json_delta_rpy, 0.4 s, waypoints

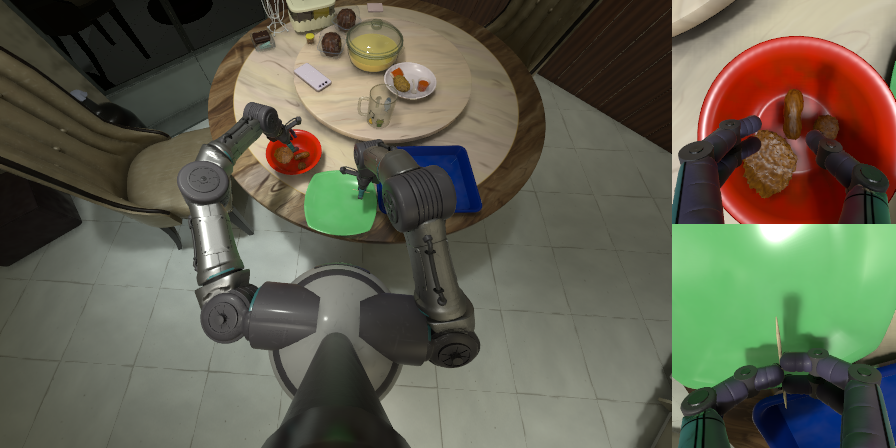R 378 -40 822, 0 0 -100, 99 -13 0, 0, tips 0 -6 83, 8 4 84, -8 3 84. L 514 180 854, 38 -26 -89, -87 -42 -25, 27, tips 0 19 96, 8 -19 96, -8 -19 96. Camera 36 5 1416, 36 3 -93, 9 -100 0

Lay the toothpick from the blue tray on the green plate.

{"right": {"position": {"x": -22.9, "y": 51.1, "z": -35.4}, "rotation": {"roll": -0.1, "pitch": 0.0, "yaw": 12.4}, "thumb": {"thumb_x": 0.0, "thumb_y": 3.0, "thumb_z": -2.1}, "index": {"index_x": 0.0, "index_y": -2.4, "index_z": -1.4}, "middle": {"middle_x": 0.0, "middle_y": -2.2, "middle_z": -1.1}}, "left": {"position": {"x": 0.0, "y": -0.1, "z": 0.2}, "thumb": {"thumb_x": 0.0, "thumb_y": 0.3, "thumb_z": -0.7}, "index": {"index_x": 0.0, "index_y": 0.4, "index_z": -0.1}, "middle": {"middle_x": 0.0, "middle_y": -0.1, "middle_z": -0.1}}}
